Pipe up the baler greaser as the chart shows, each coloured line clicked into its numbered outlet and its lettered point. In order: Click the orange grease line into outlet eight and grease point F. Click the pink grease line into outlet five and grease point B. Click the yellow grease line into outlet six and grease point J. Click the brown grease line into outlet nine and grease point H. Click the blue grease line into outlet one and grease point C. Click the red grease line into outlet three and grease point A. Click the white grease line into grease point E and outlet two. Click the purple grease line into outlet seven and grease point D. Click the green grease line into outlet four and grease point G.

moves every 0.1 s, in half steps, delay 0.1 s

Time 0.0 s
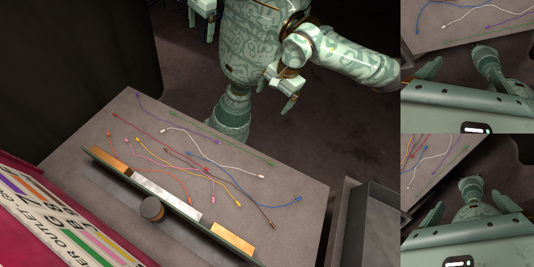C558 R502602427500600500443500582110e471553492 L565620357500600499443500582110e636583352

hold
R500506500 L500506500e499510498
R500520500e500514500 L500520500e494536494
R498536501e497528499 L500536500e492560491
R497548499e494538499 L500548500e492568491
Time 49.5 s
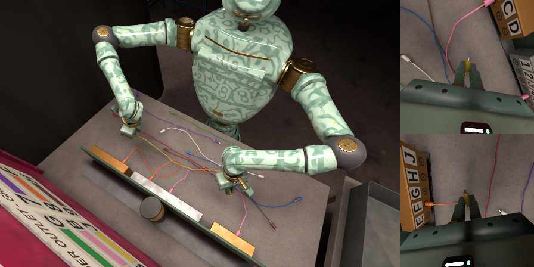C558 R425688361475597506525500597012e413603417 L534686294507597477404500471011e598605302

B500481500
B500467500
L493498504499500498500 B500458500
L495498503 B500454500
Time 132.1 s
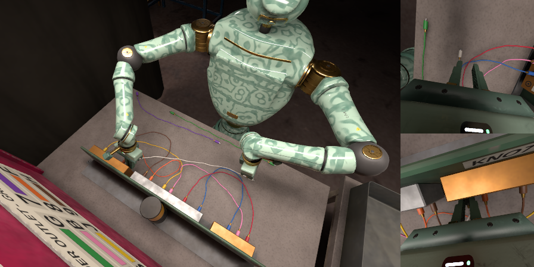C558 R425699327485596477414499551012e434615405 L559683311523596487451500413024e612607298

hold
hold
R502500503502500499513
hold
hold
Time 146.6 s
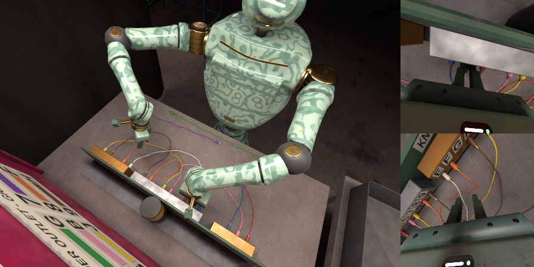C558 R436682346475596488459500591025e425603415 L497697286493599488413500550012e568617302

L489500478493500504500
L489500478
L491500482
L492498484
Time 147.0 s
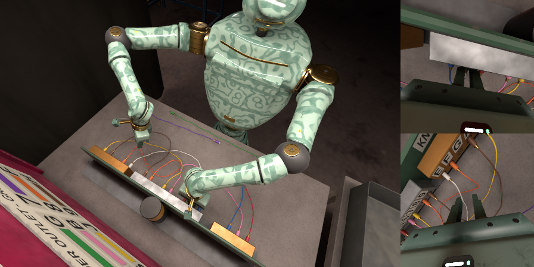C558 R436682346475596488459501591025e425603414 L497697284492599486413500550012e568617302

L496498490497500502500
L501496497498500501500
L503496501500500500500
L502496503
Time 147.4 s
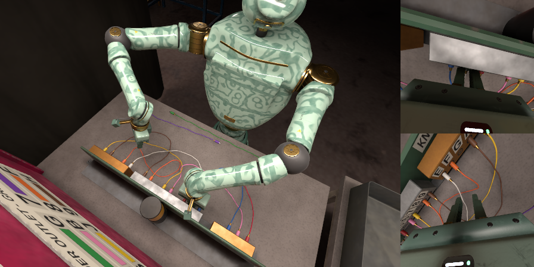C558 R436682346475596488459500591025e425603415 L496697284492599487413500550011e568617302

hold
hold
L502496503500500500512
hold
hold
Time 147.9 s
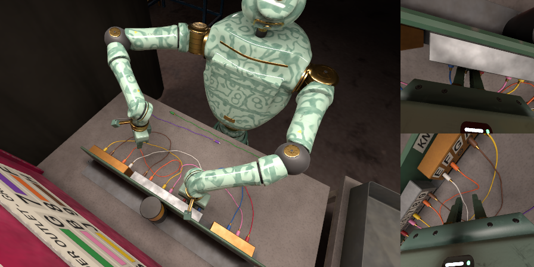C558 R436682346475596488459500591025e425603414 L497697284492599487413500550023e568617302

hold
L500500500
hold
hold
R496500517500504500500 L502488503
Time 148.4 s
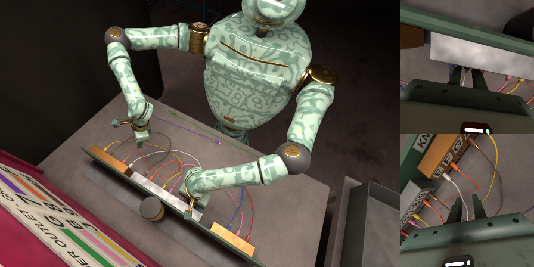C558 R436682346475596488459500591025e425603415 L497697284492599487413500550023e568616302

R489502532500510500500 L505474509
R484504550500522500500 L509460518500494500500
R481506561500532500500 L513456529500486500500
R479506565500538500500 L517464539498476501500
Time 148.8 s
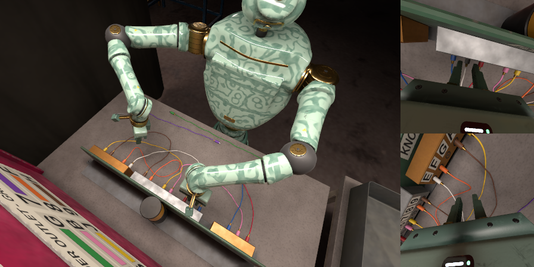C558 R433683353474596491469500595025e424603420 L498691287493599486412500547023e570613301

R479506565500538500500 L519476547498468501500
R479506565500538500500 L520486549498464501500
R479506565500538500500 L521494553499464498500
R479506565502538499500 L519500554499464498500e498502501
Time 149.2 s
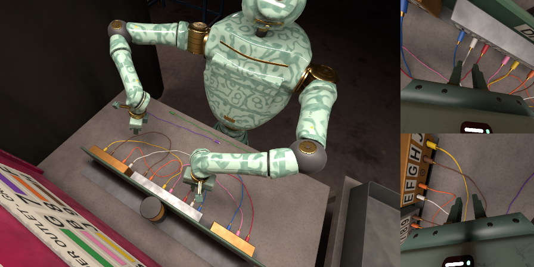C558 R429684367473596498497501600025e423605430 L502687296495598483403499526023e573608299

R479506565502538499500 L519502554497464499500
R479506565500538500500 L521502553497466499500
R479506565500540500500 L522502555497466499500
R479506565500538500500 L519502554498464501500
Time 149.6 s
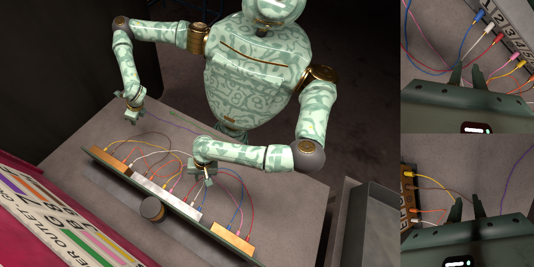C558 R425686381474596506525501597025e423607442 L506687308500598481400500500023e572608299

R479506565500538500500 L519504554500464500500
R479506565500538500500 L519504554499464498500
R479506565502538499500 L519502554499464498500
R479506565502538499500 L519502554497464499500
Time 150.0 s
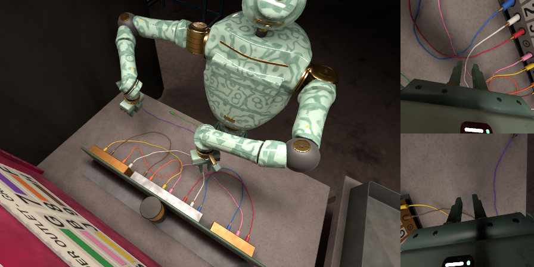C558 R420687395477597513551501586025e426609453 L510688319505598480403500474023e569608301

R480506564500538500500 L521502553497466499500
R480506564500538500500 L521502553499466498500
R479506565500538500500 L519502554499464498500
R479506565500538500500 L519502554498464497500
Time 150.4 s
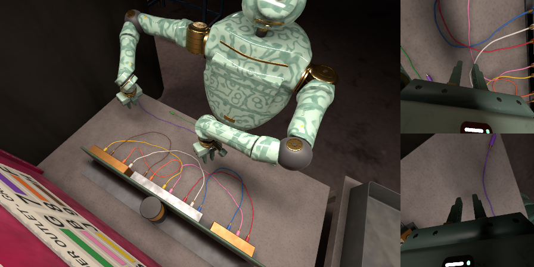C558 R416689408482597519573500568025e430611464 L514688330510598481413500450023e566610302

R479506565500538500500 L519502554498464497500
R479506565500538500500 L519502554499466498500e486526511
R480506564500538500500e527510540 L521504553499466498500
R480504564501538502500e527516537 L521504553499464498500
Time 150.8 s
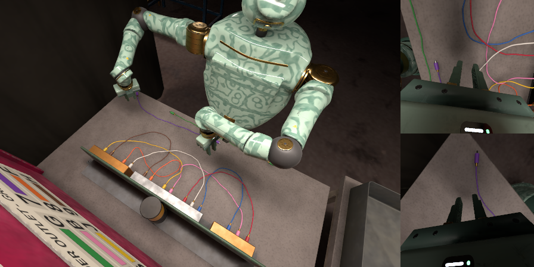C558 R412690422489597523589500545025e435613474 L518689342517597483429500429023e562614305

R480506564501538502500 L519502554499464498500
R480506564500536500500 L518502552499468498500
R482504558500532500500 L519502550499472498500
R486504546502522499500 L515502540499480498500
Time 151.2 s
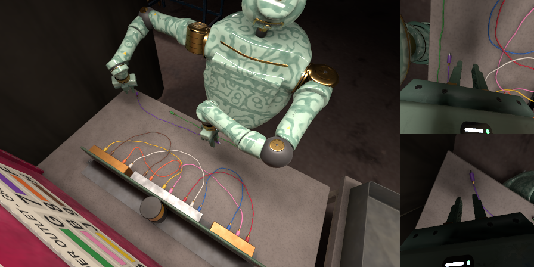C558 R408691435495597525598500519025e441615481 L522690353521597487449500414023e559620308

R491502531 L511500526
R493500516500502500500 L506500513
R499500506
hold
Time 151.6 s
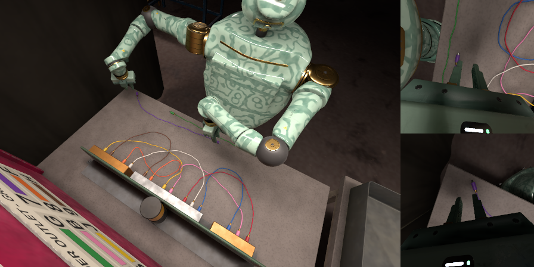C558 R406692441497597525599500512025e443616484 L524690358523597488454500411023e557622310

hold
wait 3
R501498497
hold
hold
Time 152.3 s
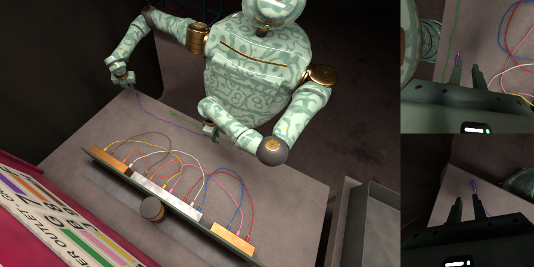C558 R406692441497597525599500512025e443616484 L524690358523597488454500411023e557622310

R501500502
hold
B496500500
B487500500
B479500500
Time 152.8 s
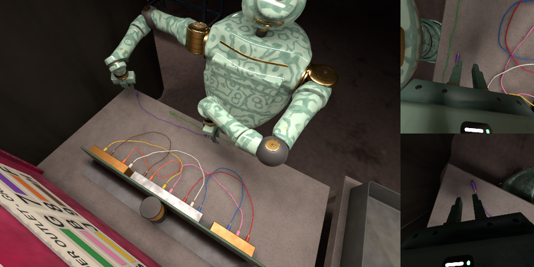C558 R406692441497597526599500512025e444616485 L525690358523597488454500411023e558622310

B480501500
hold
hold
hold
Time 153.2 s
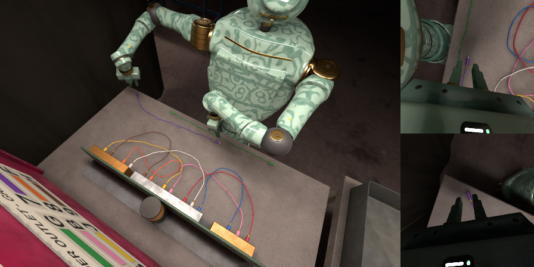C558 R410692448497597525599500512025e448616491 L529690365522597488454499411023e561622316

hold
hold
hold
hold
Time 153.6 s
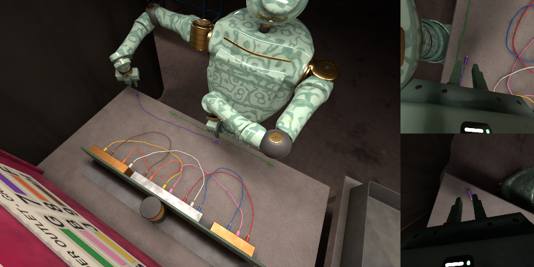C558 R410692447497597525599500512025e447616490 L528690364523597488454500411023e561622316

R499512498500492500500 L499514498
R499522498500484500500e491488494 L500524500500502500500
R499526498500484500500 L500526500
R499520498500486500500 L499522498500502500500
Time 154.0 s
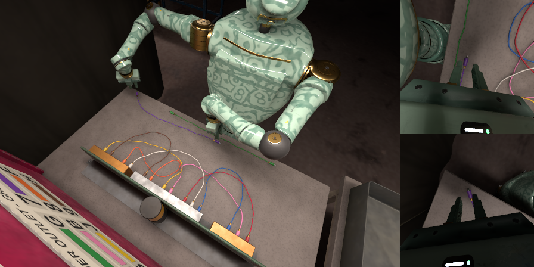C558 R409695447495597525598500519025e447615490 L528693364523597488453500411023e561624316

R499512498 L500514500
hold
hold
hold
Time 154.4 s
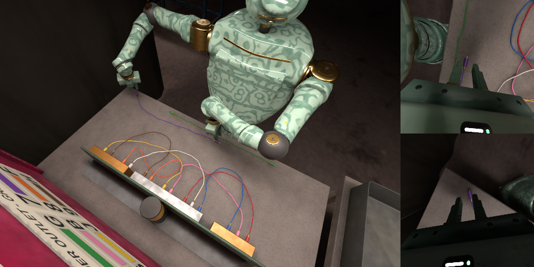C558 R409698446494597525597500524025e446614489 L528696364523597488453500412023e561626317

hold
R504508502 L498510501
R508520502501498502500 L499522503
R508536502e487492487 L498536504
R506544499e483490480 L498544504500502500500
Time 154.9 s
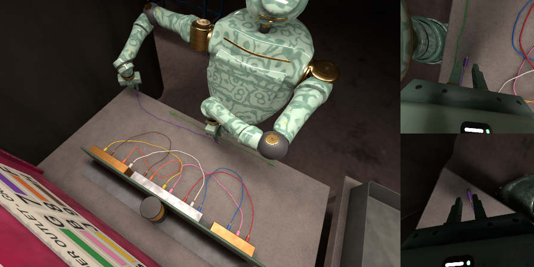C558 R410700447493597525597500524025e444614487 L528699364523597488453500412023e561628318

R506540499e483494480 L498542504
R503530498e488496484 L501532502
R500522500e490496487 L500522500
R500516500 L500518500
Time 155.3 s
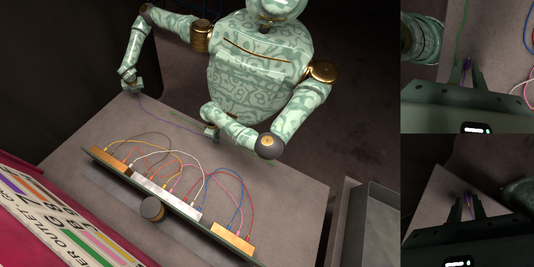C558 R411708447493596526597500524025e442613484 L527707365523597488452500412023e561632319

hold
R502502499
hold
R501502502500500500476 L500500500500500500477
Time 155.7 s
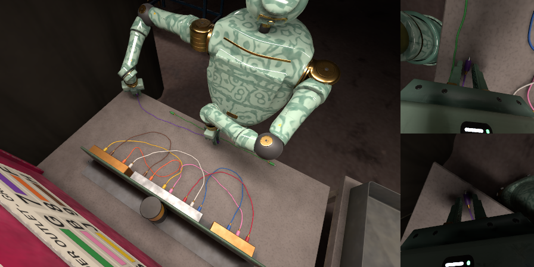C558 R411710447493596526597500524024e441613483 L527709365523597488452500412023e561634320

hold
hold
hold
hold
hold
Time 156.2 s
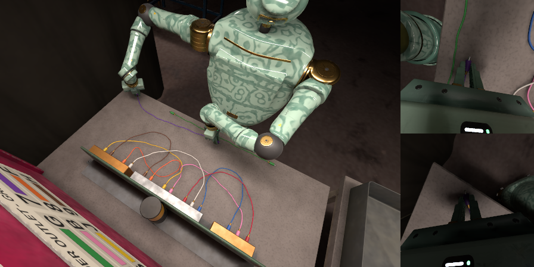C558 R411710447493596526597500524012e441613483 L527709365523597488452500412011e561634320

R500488500 L500490500
R501470497500498500500 L500480500
R505450492500492500500 L502470499
R509438485500482500500 L502462496500504500500
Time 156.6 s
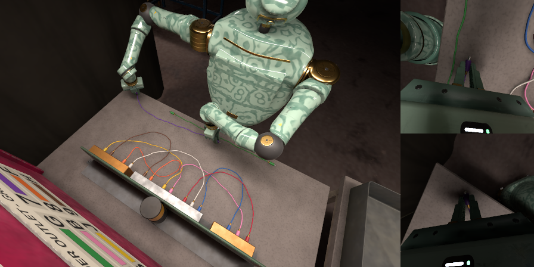C558 R411706446493597525597500526012e442612484 L527706365523597488452500412011e561632319

R517440466500472500500 L502454487500512500500
R521450447500466500500 L502450480500520500500
R527466434501462502500 L502456468500526500500
R532478429502462499500 L503464458500528500500
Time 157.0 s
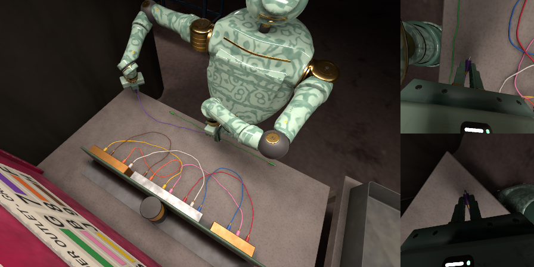C558 R414694438488597523589501545012e444610487 L527697361521597485443500418011e561625317

R532488426502462499500 L503472451500528500500
R531494425500462500500 L501480448500528500500
R533496424500462500500 L502486445500526500500e530474477
R533496424500462500500 L503490444500526500500e531480478
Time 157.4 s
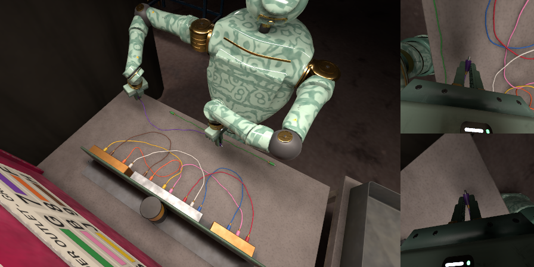C558 R421692422482596520573500568012e438611478 L527691351518597481427500431011e565616312

R533496424500462500500 L503494444500528500500
R533496424499462498500 L500496443500528500500
R532496426499462498500 L502496445500528500500
R531498427500464500500 L503496444498528501500
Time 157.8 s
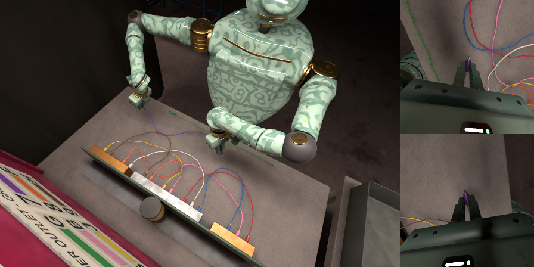C558 R427692406477596514551500586012e432613466 L528690339514597479415500447011e571611308

R532496426498464501500e482496432 L503496444498528501500
R534496425498462501500e484496432 L503496444500528500500
R532496426500462500500 L503496444500526500500
R532498426502462499500 L502496445500526500500
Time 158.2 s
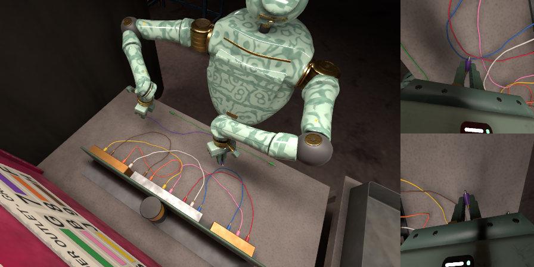C558 R434691390474596507525500597012e428613452 L528690327509597476406500466011e578607304

R531496425499462498500 L502496445500528500500
R534496425497462499500 L502496445500528500500
R532494426500462500500 L503496444498528501500
R532494426500462500500 L503496444498528501500
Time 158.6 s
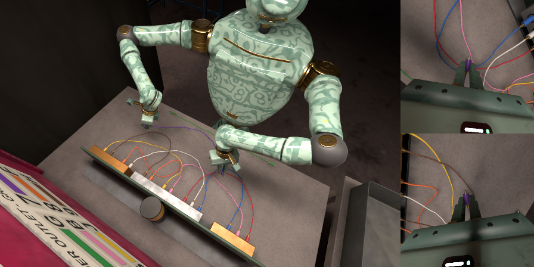C558 R440691374473596500498500600012e426613437 L528689315504597475401500486011e585604302

R532496426500462500500 L500496443501528502500
R532496426498462501500 L500496443500526500500
R534496425498462501500 L503496444500526500500
R534496425500462500500 L504496446500528500500
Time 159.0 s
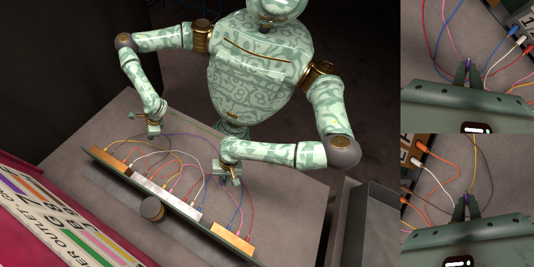C558 R446690358474596492470499595012e428613423 L528688303499597474400500506011e591602300

R532496426500462500500 L503496444500528500500
R532496426499462498500 L500496443498528501500
R532496426499462498500 L502498445499528503500
R532496426500462500500 L502500445500528500500
